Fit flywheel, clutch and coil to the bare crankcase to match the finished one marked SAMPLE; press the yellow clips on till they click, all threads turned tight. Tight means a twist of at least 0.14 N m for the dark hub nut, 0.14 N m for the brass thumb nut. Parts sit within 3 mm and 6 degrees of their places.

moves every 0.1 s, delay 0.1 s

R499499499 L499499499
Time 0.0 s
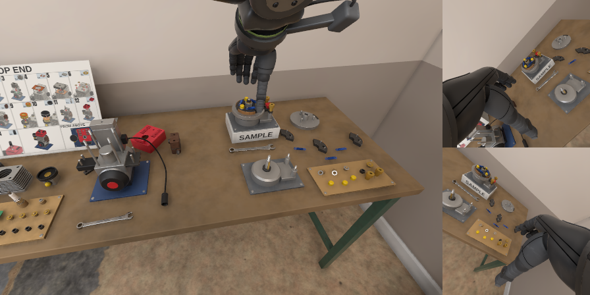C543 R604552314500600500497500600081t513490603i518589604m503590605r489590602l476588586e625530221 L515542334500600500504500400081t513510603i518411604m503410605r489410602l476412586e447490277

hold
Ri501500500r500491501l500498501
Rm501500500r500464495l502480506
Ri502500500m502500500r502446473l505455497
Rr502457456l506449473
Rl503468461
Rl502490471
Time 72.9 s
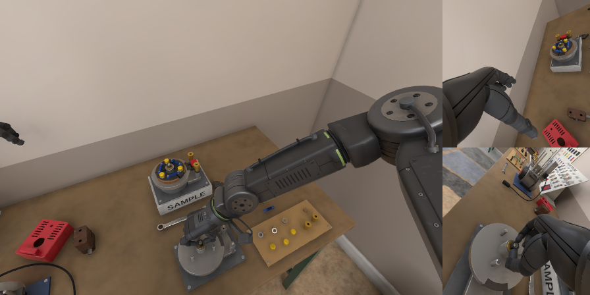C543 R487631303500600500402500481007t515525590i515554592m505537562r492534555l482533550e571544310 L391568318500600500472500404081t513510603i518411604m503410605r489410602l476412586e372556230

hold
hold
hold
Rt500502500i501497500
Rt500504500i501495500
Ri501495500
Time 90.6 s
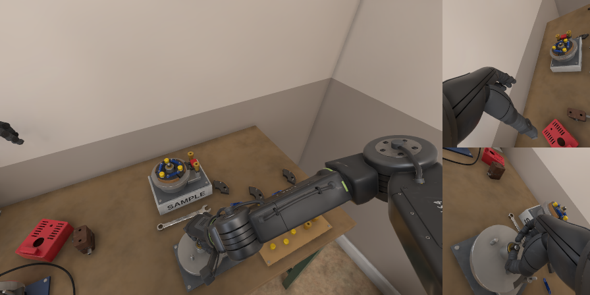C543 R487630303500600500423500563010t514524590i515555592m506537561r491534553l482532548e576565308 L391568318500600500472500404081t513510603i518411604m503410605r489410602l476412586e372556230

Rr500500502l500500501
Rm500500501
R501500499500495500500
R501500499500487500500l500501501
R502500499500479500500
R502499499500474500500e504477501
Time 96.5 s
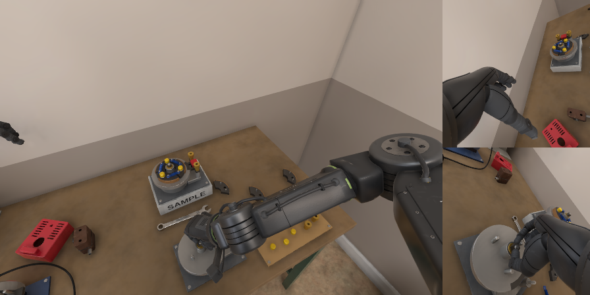C543 R487630303500600500416500554003t511528590i516549593m506538552r492536547l482535543e578564308 L392568318500600500472500404081t513510603i518411604m503410605r489410602l476412586e372556230

hold
R501499499500500500500
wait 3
Rt508520488i504481486
Rt505510495i502490494
Rt500499500i500499500
Ri500501500
Rt499498500i499502500
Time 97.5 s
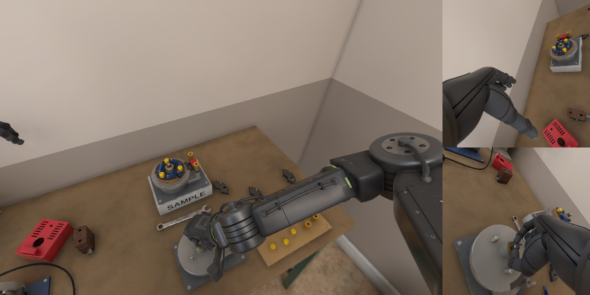C543 R487630303500600499416500554004t512527591i516549593m506538552r492536547l482535543e578563308 L391568318500600500472500404081t513510603i518411604m503410605r489410602l476412586e371556230

Rt500498500i499503500
Rt500496500i499504500
R501500499t502496500i499504499m500499504r500498502l500499503
Rt502499500m500499505r500498505
Rt503501500m500500505r500499504
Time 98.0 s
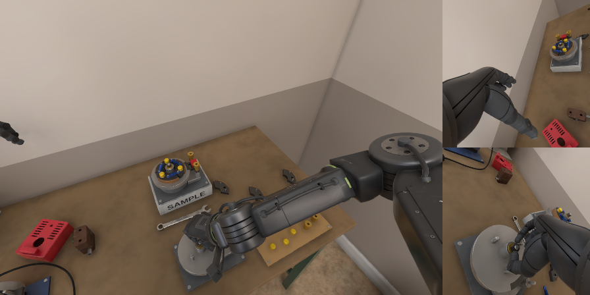C543 R487630303500600500416500554010t511523591i515554593m506538553r492535547l482534544e578563308 L391568318500600500472500404081t513510603i518411604m503410605r489410602l476412586e372556230

Rm500500505r500500503l501498503
Rm500500505l501499503
Rr500500502
R501497499
R501493500500501500500r500500502l500500501
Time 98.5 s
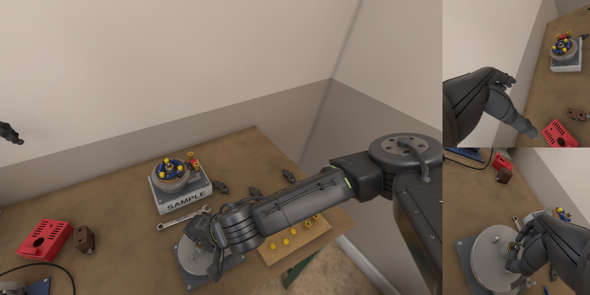C543 R487630303500600500416500554009t514524591i515555592m506537561r492534552l482532548e578563308 L391568318500600500472500404081t513510603i518411604m503410605r489410602l476412586e372556230

R502488500l500500501
R502483499r500500502
R501479499
R501478499
R501482499
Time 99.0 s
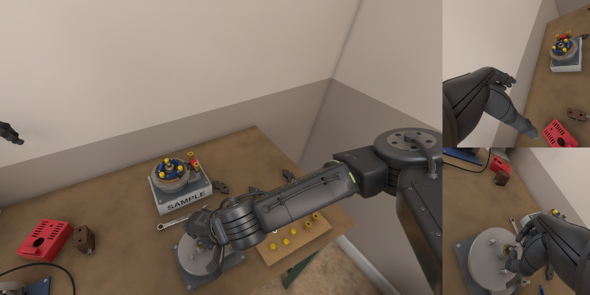C543 R488624303500600500417500555009t514524591i515555592m506537562r492534555l482533550e578559308 L391568318500600500472500404081t513510603i518411604m503410605r489410602l476412586e372556230

R501489499
hold
hold
hold
hold
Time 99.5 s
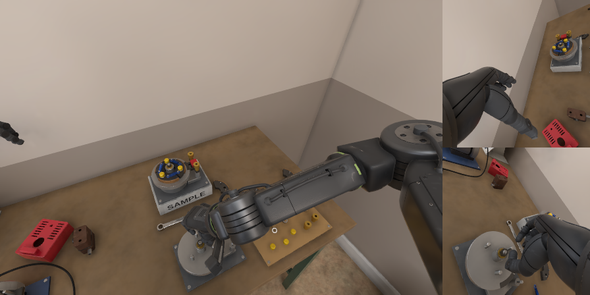C543 R488620303500600499416500555009t514524591i515555592m506537562r492534555l482533550e579557308 L391568318500600500472500404081t513510603i518411604m503410605r489410602l476412586e372556230

Rt500499501i499501502
Rt500493507i498509509
Rt501481513i498521513
Rt499472512i499529509
Rt499475506i500523502
Rt498484500
Rt499492498
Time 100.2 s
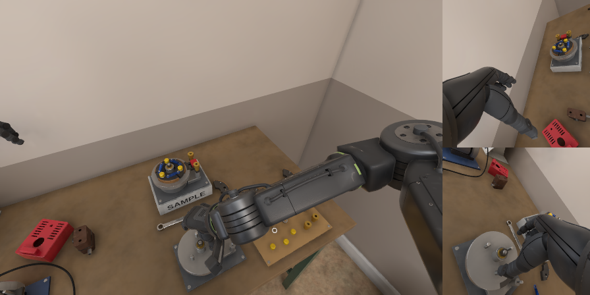C543 R487620303500600499416500555055t514495605i512587604m506537562r492534555l482533550e579557308 L391568318500600500472500404081t513510603i518411604m503410605r489410602l476412586e372556230

hold
hold
hold
R502499500t500502501i501499501
R507497505t500510502i500489502
R514495510t500510501i500490501
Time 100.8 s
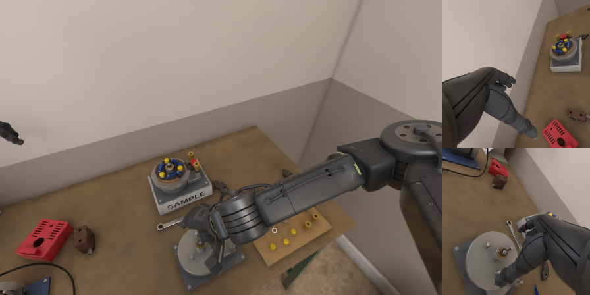C543 R488620303500600499416500555060t513490603i513588604m506537562r492534555l482533550e579557308 L391568318500600500472500404081t513510603i518411604m503410605r489410602l476412586e372556230

R523497518501499500500t500511501i500493501e524488491
R532502526501498500500t500504500i500496500e531486487
R540507534500497500500t500504500i500496500
R546510539500497500500t500504500i500495500
R550511542500497500500t500516500i501484500m500500498r500500498l500501499
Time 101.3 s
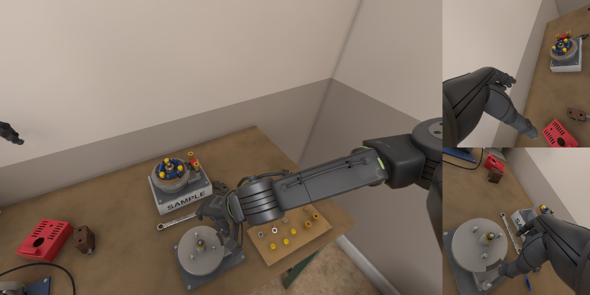C543 R499621313500600500415500553041t513502605i513575605m506537562r492534555l482533550e592552302 L391568318501600500472500404081t513510603i518411604m503410605r489410602l476412586e372556230

R552512544500497500500t500501500i500498500m499500500r500500501l500500501
R553512545500497500500i500504500r500500501l500500501
R553512546501497500500r500500501e519493485
R553512546501497500500m500500501e519504485
R554512546501497500500e516513487 Le499497500
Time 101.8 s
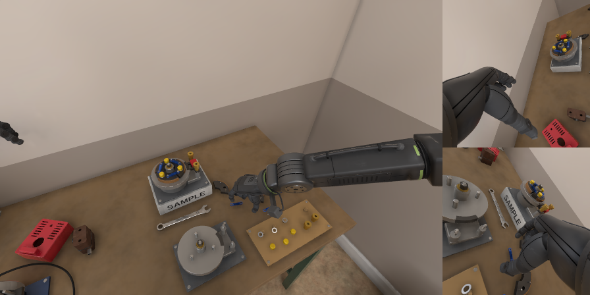C543 R518626330500600499413500549038t513505605i513574606m505537562r492534556l482533550e601548296 L391568318501600500472500404081t513510603i518411604m503410605r489410602l476412586e371556230

R554512545501497500500
R553512545501497500500
R553512545501497500500
R553513545501497500500
R551513543501496500500
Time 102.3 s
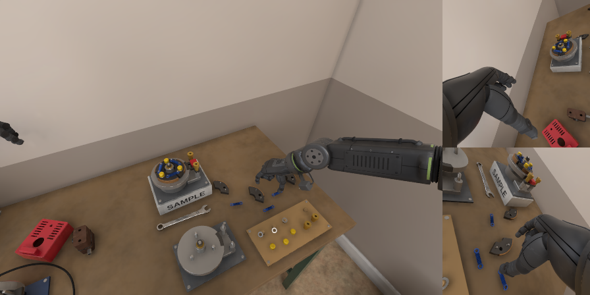C543 R542632352500600500411500545039t513504605i513575606m505537562r492534556l482533550e606558291 L391568318500600500472500404081t513510603i518411604m503410605r489410602l476412586e371555230

R549512541
R543511537501497500500
R537510532
R529510524501498499500
R521509517500498499500
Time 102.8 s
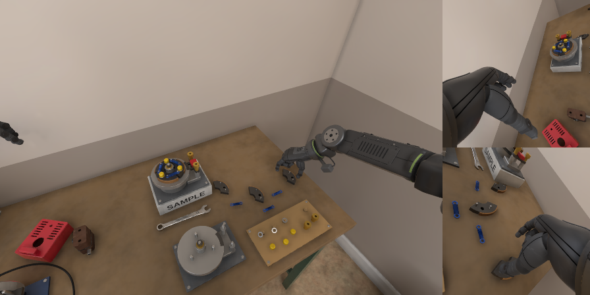C543 R560636367499600500409499542039t513504605i513575606m505537562r492534556l482533550e602566293 L391568318500600500472500404081t513510603i518411604m503410605r489410602l476412586e371555229

R512506510
hold
R502501501
hold
hold
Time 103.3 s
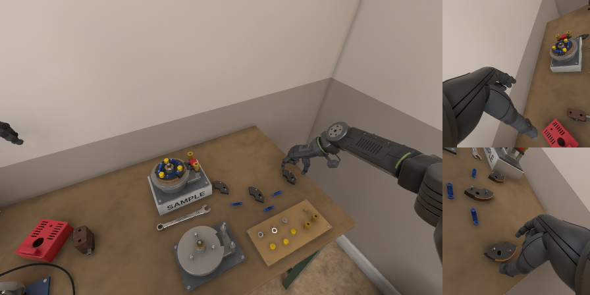C543 R565639372500600500408500540039t513504605i513575606m505537562r492534556l482533550e597570297 L391568318500600500472500404081t513510603i518411604m503410605r489410602l476412586e371555229

hold
R499505499
R498510499501501500500e495503503
R497517499
R497519499500502500500
R499518498
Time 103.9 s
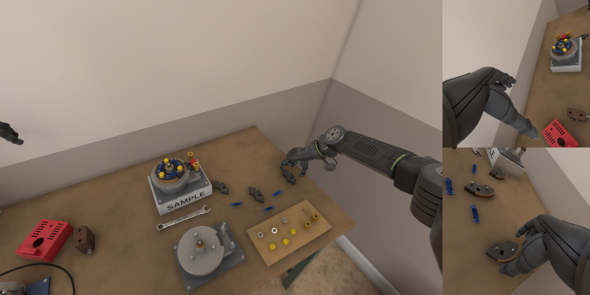C543 R564643372500600500409500541039t513504605i513575606m505537562r492534556l482533550e595571297 L391568318500600500472500404081t513510603i518411604m503410605r489410602l476412586e371556229

R499514499
R500509498
hold
hold
hold
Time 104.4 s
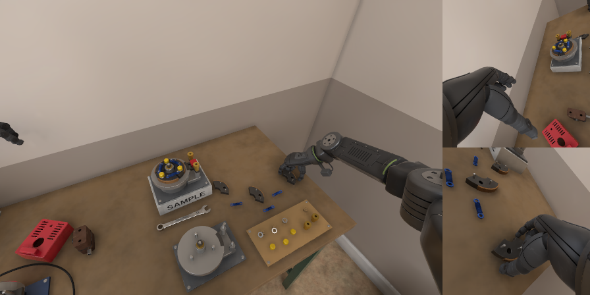C543 R564648372500600500409500542039t513504605i513575606m505537562r492534556l482533550e593574297 L391568318500600500472500404081t513510603i518411604m503410605r489410602l476412586e371556229

hold
hold
R500499499
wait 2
Rt500504500i500497500
hold
R500499499i500497500
Rt500503500i500497500
Rt500503500i500496500
hold
Rt500503500i500496500
Rt500499500i500496500
Rt500501500i500498500
Rt500506499i500494499m500500499r500500499l501500499
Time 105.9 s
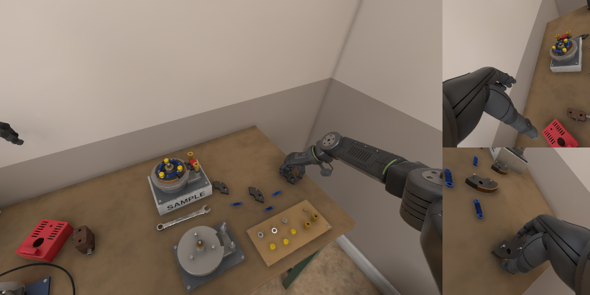C543 R564648372500600500409500542031t513509605i513568606m505537562r492534556l482533550e593574298 L391568318500600500472500404081t513510603i518411604m503410605r489410602l476412586e371556229

Rt501512499i501490499m500500497r500500497l501500498
Rt501513499i501489499
Rt500514498i501487498m500500497l501500498
Rm500500497r500500498l500500498
Rr500500498
Rm500500497r500500498l500500498
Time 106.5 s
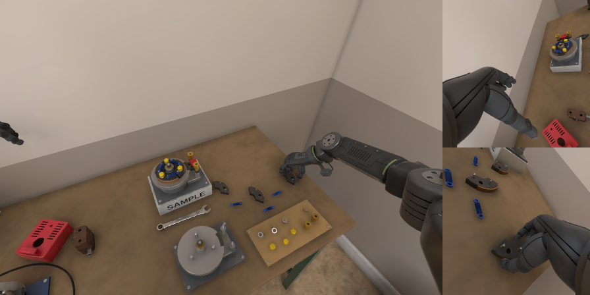C543 R564648372500600500409500542028t513512604i513566605m505537557r492534551l482533547e593574298 L391568318500600500472500404081t513510603i518411604m503410605r489410602l476412586e371556229

hold
Rm500500498r500500498l500501498
R501498499m501500498r500500498
R500493498
R499487497m500501498r500501498l500501498
R494481493
R488478487
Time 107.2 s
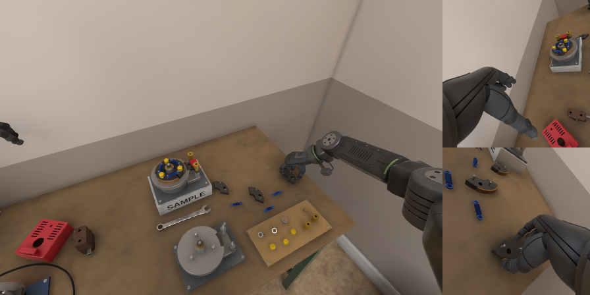C543 R564646372500600500409500542028t513512604i513566605m506537554r492534549l482534544e594573297 L391568318500600500472500404081t513510603i518411604m503410605r489410602l476412586e371556229

R478479477
R470481469500501500500r499501499e522477489
R462484461e520475489
R457485456500502501500e517474490
R453485453e512474493
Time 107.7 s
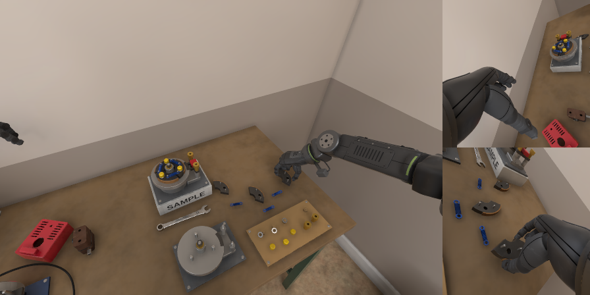C543 R553638361501600500410501543028t513512604i513566605m505538553r491535547l482535543e604562292 L391568318500600500472500404081t513510603i518411604m503410605r489410602l476412586e371556229

R451484452e504473500
R451484451500501501500e498470505
R451484451499501501500e496475505
R451484451499502501500e495484505
R451484451e492495507
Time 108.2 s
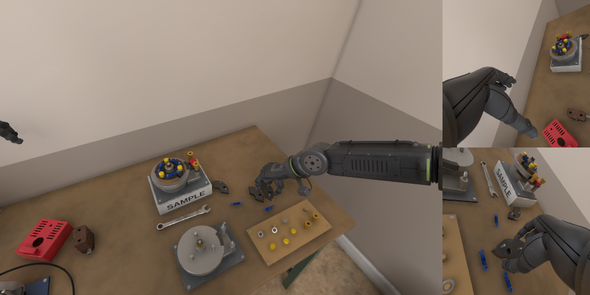C543 R533632342500600501411500545028t513512604i513566605m505538553r491535547l482535543e605551292 L391568318500600500472500404081t513510603i518411604m503410605r489410602l476412586e371555229

R451484451
R451484452500501500500
R452485452500502500500
R452485453500502501500
R455485455500502501500
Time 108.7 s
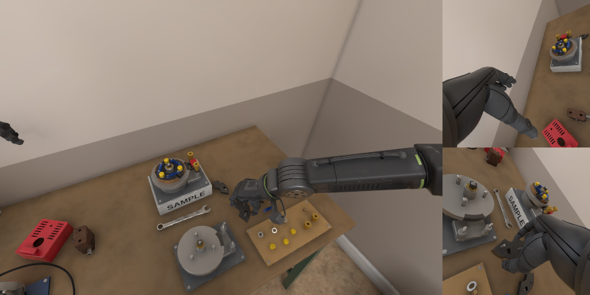C543 R512626322501600500412501547028t513512604i513566605m505538553r491535547l482535543e600554297 L391568318500600500472500404081t513510603i518411604m503410605r489410602l476412586e371555230

R458487459
R464493464500501501500
R470500470500501501500e472513515
R481509479
R490514488
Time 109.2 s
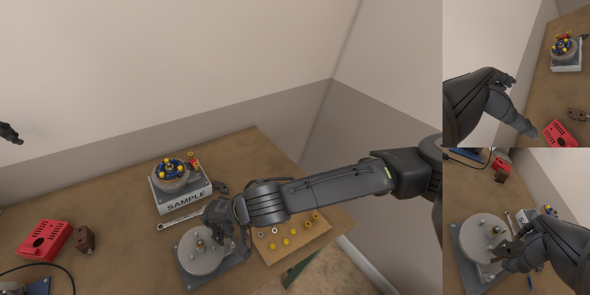C543 R496623306500600501413500549028t513512604i513566605m505538553r491535547l482535543e588560304 L391568318500600500472500404081t513510603i518411604m503410605r489410602l476412586e372555230

R497512494
hold
hold
hold
hold
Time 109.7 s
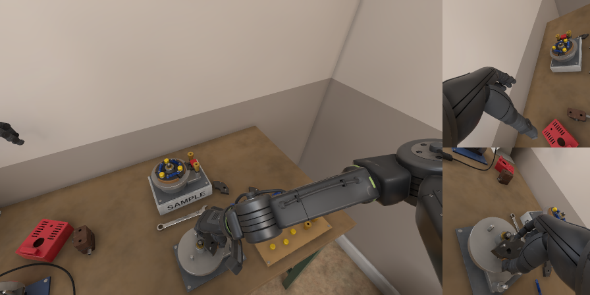C543 R494627304500600500413500549028t513512604i513566605m505538553r491535547l482535543e587563304 L391568318500600500472500404081t513510603i518411604m503410605r489410602l476412586e371555230

R501499499500500499500
R501500500499499498500
R501501500499498498500
R501503500
R501505499
R501506499
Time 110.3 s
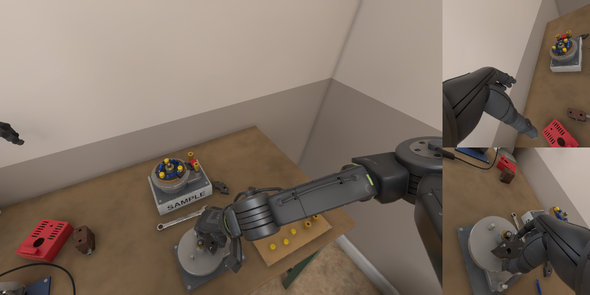C543 R494627305502600499412502547028t513512604i513566605m505538553r491535547l482535543e586562304 L391568318500600500472500404081t513510603i518411604m503410605r489410602l476412586e372555229

R501507499
R501507499
R501507499
R501506499
R501505499
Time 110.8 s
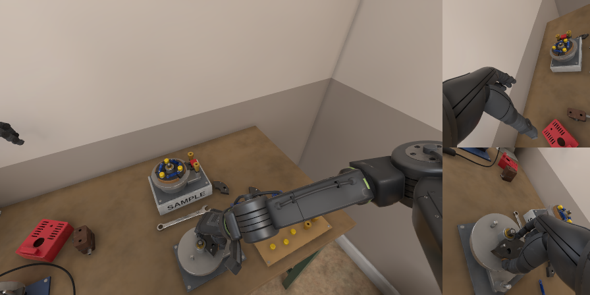C543 R494630305502600499412502547028t513512604i513566605m505538553r491535547l482535543e586565304 L391568318500600500472500404081t513510603i518411604m503410605r489410602l476412586e372555230

R501504498
R501504499
R501503499
R501502499
R501501499
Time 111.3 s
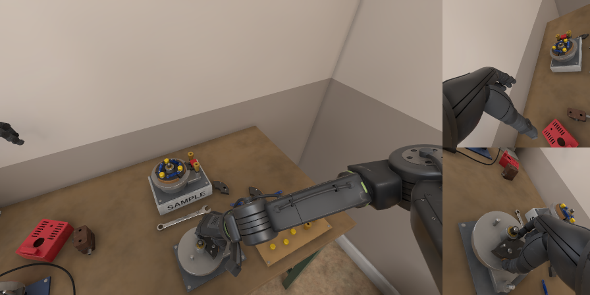C543 R494633305502600499412502547028t513512604i513566605m505538553r491535547l482535543e586566304 L391568318500600500472500404081t513510603i518411604m503410605r489410602l476412586e372555230

R500501499
R500500499501498500500
R500500499501497500500
R501499499
hold
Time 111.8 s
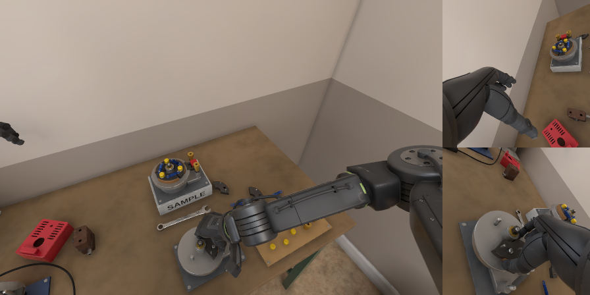C543 R494633305502600500411502545028t513512604i513566605m505538553r491535547l482535543e586567304 L391568318500600500472500404081t513510603i518411604m503410605r489410602l476412586e371555230

hold
Rt501510499i501490499
Rt500503500i500497500
Rt500499500i500501500
Rt500499500i500501500
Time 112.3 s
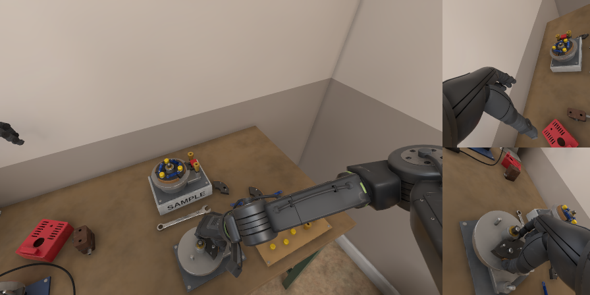C543 R494633305502600500411502545030t513511605i513567606m505538553r491535547l482535543e586567304 L391568318500600500472500404081t513510603i518411604m503410605r489410602l476412586e372555230

Rt500498500i500502500
Rt500498500i500502500
R501500499t500498500
Rm500499503r500500501l500500501
R501499499m500500505r500499503l500499503
R501495499m500500505r501498504l501498504
R501489499m500500505r500499505l501499504
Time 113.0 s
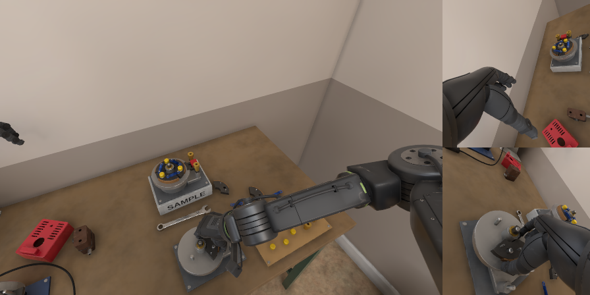C543 R494633305502600500411502545033t513508605i513570605m505537556r491535548l482534544e586567304 L391568318500600500472500404081t513510603i518411604m503410605r489410602l476412586e372555230

R501481499m500499504l500500503e501483503
R501475499m500499504r500500503l500500503
R501472499t500501500
R501474499r500500502
R501482499
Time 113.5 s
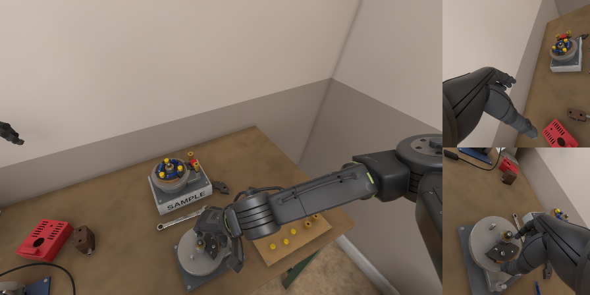C543 R494626305502600500411501545033t513508604i513570605m505537562r492534554l482533549e586560305 L391568318500600500472500404081t513510603i518411604m503410605r489410602l476412586e372555230

hold
hold
hold
hold
Lm500501500
Li498500500m500513500r500507501l500501501
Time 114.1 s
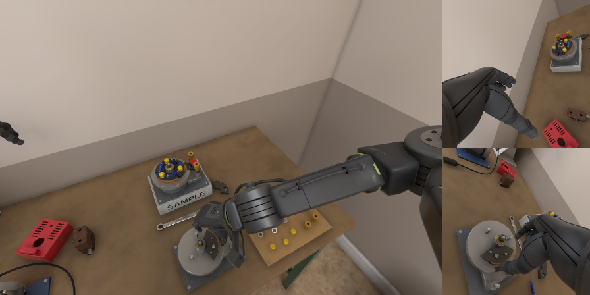C543 R494621305502600500411502545032t513508605i513570605m505537562r492534555l482533550e587557305 L391568318500600500472500404081t513510603i518411604m503410605r489410602l476412586e372555230

Li497500500m500540488r500532497l501517506
Li496500500m501546471r501553476l505544499
Li497500500m502535461r502546460l506552476
Lm502515469r501523459l504535460
Lr501504476l501511469
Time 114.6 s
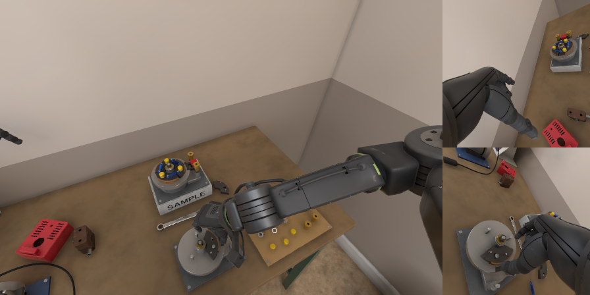C543 R494621305502600500411502545032t513508605i513570605m505537562r492534555l482533550e587557305 L391568318500600500472500404062t513510603i513411604m505461572r491466572l482464575e372555230

R501499499 Lr500500493l500499486
Lr500500498l500500496
R505497499500501500500 L505499500t500495501i500505501r500500498l501500497
R512493501500502500500 L512498501t500489501i500511501
R523489503500504500500 L522501504500499500500t500488501i500512501
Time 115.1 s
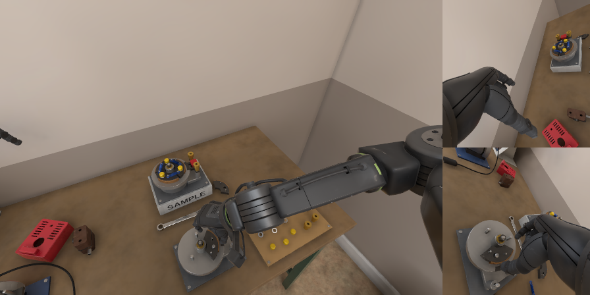C543 R495620305502600500411502546032t513508605i513570605m505537562r492534555l482533550e588557304 L393568318500600500472500404052t513505604i513418606m505463563r491466556l482467551e372555230

R535487505500506500500 L532508506500498500500t500495501i500503500l500500499
R545486507500509500500 L541516509500498500500t500483500i500513500m500500498r500500498l500500498
R554484509500511500500e549484464 L549522510500497500500t500497500i500502500m499500500r501500500l500500499
R560483510500512500500e553484455 L555526512500497500500t500488500i500511500m500500499r500500499
R564482510500512500500e554486446 L558529513501497500500t500505499i500495499m500500501r500500501l500500501
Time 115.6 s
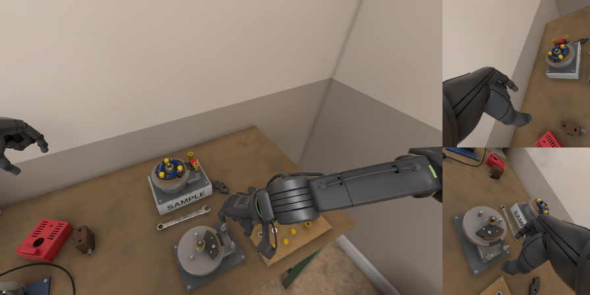C543 R514614308501600500417501556032t513509605i513570605m505537562r492534555l482533550e606552292 L409575322500600499476499403033t513492605i513429606m505463562r492466555l482467549e371551235

R567482510500513500500e550489439 L560530513501497500500e505475533
R567482511500513500500 L561531513501497499500
R568481511500513500500 L561530513501497499500
R567481511500513500500 L561530513500497499500
R568481511500514500500 L561531513500497500500
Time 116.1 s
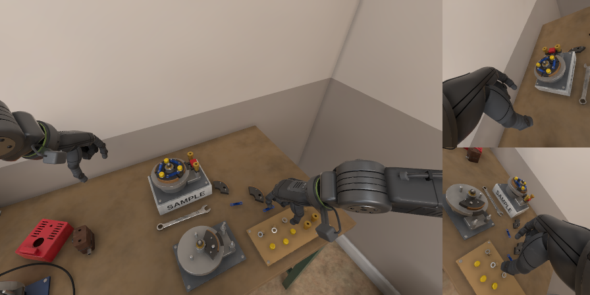C543 R541607313501600500429500571032t513509605i513570605m505537562r492534555l482533550e624549265 L434587329500600500480500402039t513496604i513425605m505463562r492466556l482467550e375539253

R568482511500514500500 L561531514501497500500
R568482511500513500500 L561531514501497499500e537485564
R567481511500513500500 L561531514501497499500e543491564
R567481511500513499500 L561530514501497499500e548497562
R567481511500513499500 L561530514501497499500e553505559
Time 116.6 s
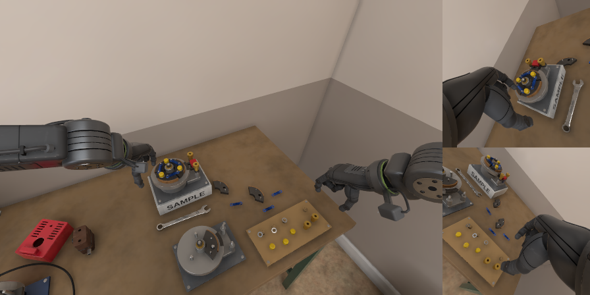C543 R566600318500600500443500582032t513509605i513570605m505537562r492534555l482533550e629553245 L456599334500600499484499401039t513496604i513425605m505463562r492466556l482467550e386534274

R566482511500513499500 L560531514501497499500e555511554
R564482510500513500500 L560531514501497499500
R559483509500512500500 L560531514501496500500
R552485508500511500500e499505492 L560530514
R543487506500509499500 L560530514501497500500e563524532
